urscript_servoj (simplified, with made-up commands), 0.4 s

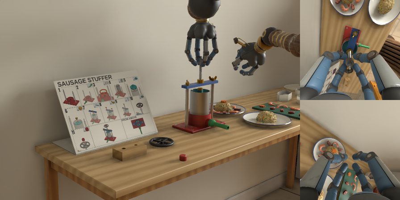R joints 76 -20 -35 109 7 -42 60, 582 -500 248, 70 -37 -61, -41 -91 8, 28, tips 0 -24 179, 24 0 179, 0 24 179, -23 0 179. L joints -11 43 -53 69 34 -97 110, 625 -203 302, 0 0 -100, -63 -77 0, 34, tips 0 26 179, 26 0 179, 0 -27 179, -26 0 179. Torso joints 662. Base. Camera -421 1427 591, 62 -75 -24, -77 -64 0
right: servoj([1.3347, -0.3548, -0.6120, 1.8994, 0.1293, -0.7289, 1.0554])
right: rq_move(219)
right: set_thumb([0.000, -0.024, 0.179])
right: set_index([0.024, 0.000, 0.179])
right: set_middle([0.000, 0.024, 0.179])
right: set_ring([-0.023, 0.000, 0.179])
left: servoj([-0.1951, 0.7566, -0.9242, 1.2000, 0.5860, -1.6910, 1.9277])
left: rq_move(211)
left: set_thumb([0.000, 0.026, 0.179])
left: set_index([0.026, 0.000, 0.179])
left: set_middle([0.000, -0.027, 0.179])
left: set_ring([-0.026, 0.000, 0.179])
set_torso([0.662])
set_base([0.000, 0.000, 0.0000])

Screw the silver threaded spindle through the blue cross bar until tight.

right: set_thumb([0.000, -0.023, 0.179])
left: rq_move(242)
left: set_thumb([0.000, 0.017, 0.177])
left: set_index([0.015, 0.000, 0.177])
left: set_middle([0.000, -0.017, 0.176])
left: set_ring([-0.016, 0.000, 0.177])
set_base([0.000, 0.000, -0.0001])
